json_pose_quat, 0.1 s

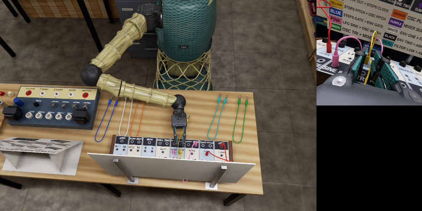R 805 6 930, 100 9 -3, 9 -100 -1, 20. Base. Camera 1233 19 2160, -46 -10 -88, -8 99 -7
{"arm": {"position": [0.805, 0.006, 0.930], "rotation": [0.036, -0.716, -0.031, -0.697], "gripper": 0.020}, "base": [0.000, 0.000, 0.000]}

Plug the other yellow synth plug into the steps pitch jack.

{"arm": {"position": [0.767, 0.004, 0.941], "rotation": [0.036, -0.715, -0.030, -0.697], "gripper": 0.033}}
